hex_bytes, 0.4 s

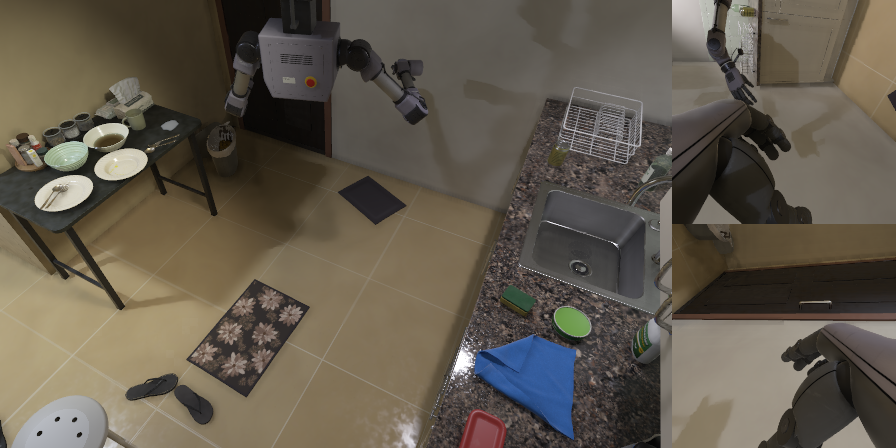R 359 1099 2114, 38 66 65, -82 -8 57, 96, tips 15 -12 123, 26 105 124, 5 106 125, -16 106 122, -40 102 103. L -250 1060 2146, 31 66 69, -91 0 40, 60, tips 15 -9 124, 24 -84 125, 5 -84 125, -14 -85 122, -36 -85 110. Base. Camera 1392, 0 73 69, 100 0 0

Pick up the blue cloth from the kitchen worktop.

8008008008008008000008008008008008008008008008008008008008008008008008008008008008005E880080080080080080080080080080080080080080080040D2C8545
